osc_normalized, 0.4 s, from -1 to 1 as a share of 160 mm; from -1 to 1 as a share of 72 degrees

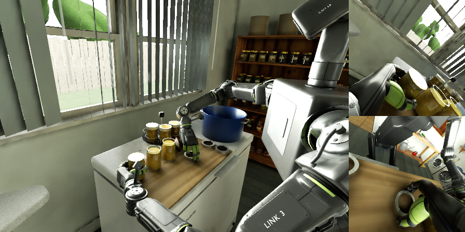R 373 -267 24, 0 0 -100, -51 86 0, 71, tips 15 4 125, 24 90 126, 6 90 125, -10 40 66, -21 39 59. L 579 -51 64, -9 -97 -21, -100 9 0, 65, tips 15 -6 124, 21 -87 126, 4 -86 126, -12 -86 122, -28 -89 109. Base. Camera 309 562 527, 18 -92 -34, -98 -20 4

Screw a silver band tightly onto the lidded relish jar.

[0.000, 0.000, 0.000, 0.000, 0.000, 0.000, -0.08, 0.009, 0.096, -0.012, -0.001, -0.048, -0.001, 0.000, -0.050, -0.009, 0.000, 0.005, -0.015, 0.006, 0.000, -0.008, 0.000, -0.003, 0.000, 0.000, 0.000, 0.000, 0.02, 0.004, -0.075, -0.010, 0.000, 0.031, 0.000, 0.000, 0.006, -0.006, -0.001, 0.001, -0.005, 0.002, 0.022, 0.001, 0.000, 0.000, 0.000]
